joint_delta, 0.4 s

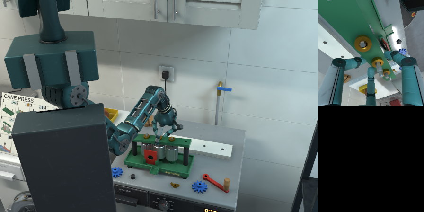R joints 47 24 92 -15 -90 -140, 387 -335 1006, 9 19 -98, -3 98 19, 40, tips 0 -21 149, 38 22 154, -18 10 149. Torso joints 828. Base. Camera -782 -109 1929, 83 -16 -54, -20 -98 -2

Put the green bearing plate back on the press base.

R500502514502483496485t500506498i471483490m510494495 B500500500
